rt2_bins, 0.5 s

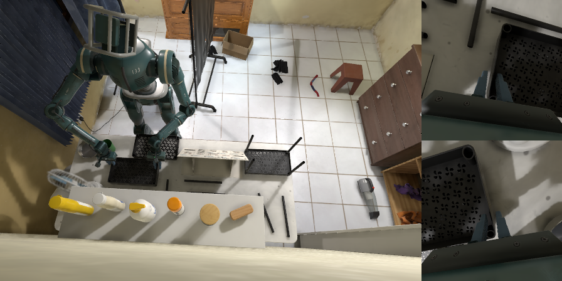R 470 -188 57, 17 -1 -99, -2 -100 1, 19. L 483 121 53, 49 -1 -87, -2 -100 1, 19. Base. Camera 923 461 1582, -39 0 -92, -3 100 2

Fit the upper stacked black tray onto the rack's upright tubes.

0 128 128 128 130 127 128 254 128 128 128 128 128 128 254 128 128 128
